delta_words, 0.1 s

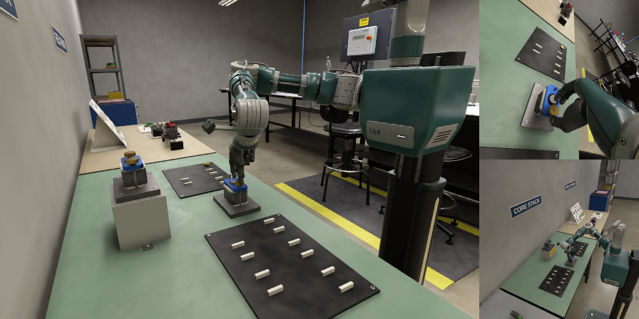R -12 287 732, 0 100 1, -22 -1 98, 32, tips 15 23 125, 23 70 125, 7 70 125, -10 41 63, -22 40 57. Base. Camera 390, -1 31 95, 100 3 0

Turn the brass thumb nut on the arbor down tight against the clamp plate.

R right 1 near 1 ccw 12 close 12t500509500i500493500m500491500r500499504l501499502 B500500500
